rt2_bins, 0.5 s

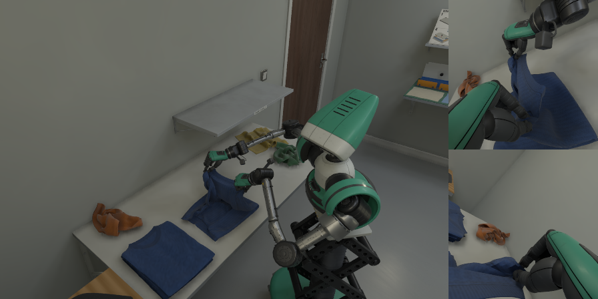R 572 -305 199, 57 5 -82, 79 22 57, 0, tips 17 39 125, 16 54 126, 6 45 63, -10 43 56, -22 42 51. L 392 -136 200, -3 -24 -97, -80 58 -12, 0, tips 14 -39 125, 16 -54 126, 6 -45 63, -10 -43 56, -22 -42 51. Base. Camera 536 1051 1170, -4 -85 -53, -100 6 -2

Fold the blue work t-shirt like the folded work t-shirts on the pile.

0 127 128 128 128 128 128 255 128 128 128 128 128 128 128 128 128 128 128 128 128 128 128 127 128 128 128 128 128 254 128 128 128 128 128 128 128 128 128 128 128 128 128 128 128 129 129 128
